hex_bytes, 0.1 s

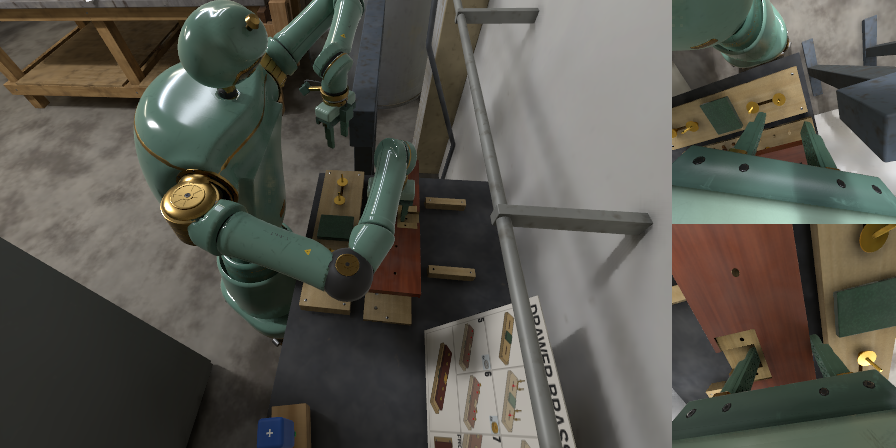R 100 695 514, 0 100 0, -99 0 14, 69. L -29 594 716, 0 100 0, 62 0 79, 50. Base. Camera 811, -5 82 57, 100 6 0

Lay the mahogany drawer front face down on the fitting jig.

8149247EA8008008008028008008008008008008C1800800800
